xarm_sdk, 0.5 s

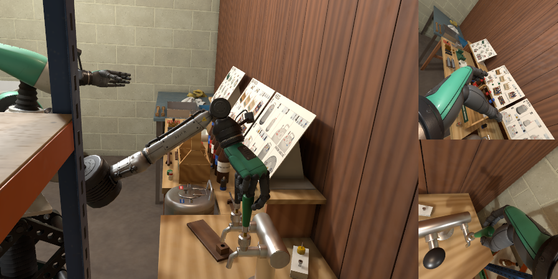R 362 -735 1119, 0 2 -100, 13 -99 -2, 27, tips 15 25 124, 23 65 125, 6 69 126, -10 40 60, -22 40 55. L 473 147 1278, 72 -69 -8, -69 -72 2, 96, tips 15 12 123, 21 -106 124, 4 -106 125, -13 -107 122, -28 -104 102. Base. Camera -178 -1203 1494, 62 72 -31, 77 -64 6
right.set_servo_cartesian([362.4, -734.5, 1118.9, -178.8, 0.0, 7.4])
right.set_gripper_position(237)
right.move_thumb(15.0, 25.3, 124.3)
right.move_index(23.2, 65.0, 125.1)
right.move_middle(5.7, 69.3, 125.9)
right.move_ring(-9.7, 40.0, 60.3)
right.move_little(-21.6, 39.6, 54.8)
left.set_servo_cartesian([473.4, 146.6, 1277.6, 164.6, -85.4, -28.7])
left.set_gripper_position(850)
left.move_thumb(15.0, 12.0, 123.1)
left.move_index(21.1, -105.7, 124.2)
left.move_middle(4.0, -106.2, 125.3)
left.move_ring(-12.6, -106.9, 121.5)
left.move_little(-28.1, -104.4, 102.2)
base.move(0.0, 0.0, 0.0)

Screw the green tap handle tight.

right.set_servo_cartesian([363.7, -734.0, 1116.7, -179.2, -0.4, 65.0])
right.move_thumb(15.0, 27.5, 124.3)
right.move_index(23.2, 66.2, 125.1)
right.move_middle(6.2, 66.6, 125.3)
right.move_ring(-9.6, 39.9, 65.1)
right.move_little(-21.0, 39.0, 59.0)
left.set_servo_cartesian([474.4, 146.6, 1277.3, 164.4, -85.3, -28.4])
base.move(0.1, -0.2, 0.1)
